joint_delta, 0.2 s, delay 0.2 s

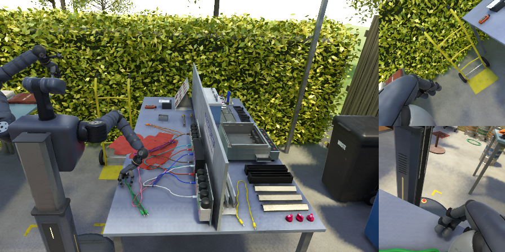R joints 82 2 135 120 -97 -76 157, 136 -343 27, -36 -1 -93, -4 100 0, 30, tips 15 24 124, 24 69 126, 6 69 125, -10 40 66, -21 39 59. L joints 129 33 -82 85 91 -99 52, 530 143 589, 0 0 -100, -100 0 0, 96, tips 15 12 123, 21 -106 124, 4 -106 125, -13 -107 122, -28 -104 102. Torso joints 760. Base. Camera -1118 -630 1081, 89 -7 -45, -6 -100 4

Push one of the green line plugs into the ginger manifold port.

R537500450535455475485499t500500500i500500500m500500500r500500500l500500500 B500500500
